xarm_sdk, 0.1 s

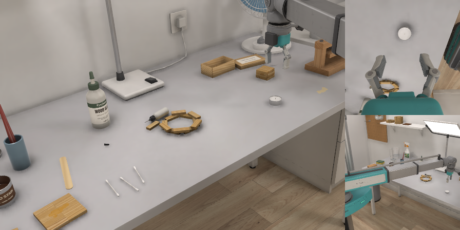R 452 824 130, 0 1 -100, 0 -100 -1, 56. Camera -417 108 581, 48 73 -48, 80 -59 -8
arm.set_servo_cartesian([452.3, 824.3, 130.3, -179.4, 0.1, 0.0])
arm.set_gripper_position(678)

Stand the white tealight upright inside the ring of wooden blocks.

arm.set_servo_cartesian([452.3, 824.4, 102.4, -179.3, 0.1, 0.0])
